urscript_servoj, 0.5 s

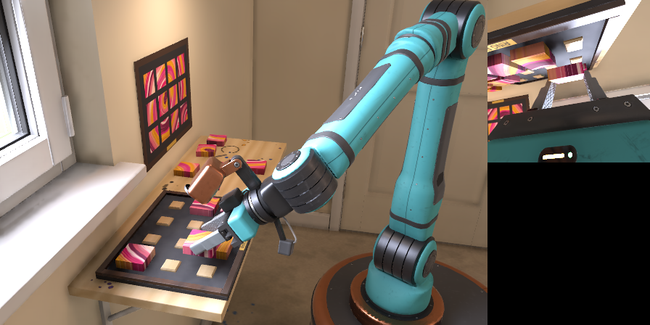R joints -47 -6 121 -59 52 93, 574 327 910, 76 -18 -62, 22 97 0, 54. Camera 494 991 1372, 1 -91 -42, -100 -1 0
servoj([-0.8180, -0.1073, 2.1038, -1.0363, 0.9081, 1.6213])
rq_move(130)

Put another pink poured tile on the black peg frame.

servoj([-0.8544, -0.0798, 2.0986, -1.0396, 0.9179, 1.6616])
rq_move(153)
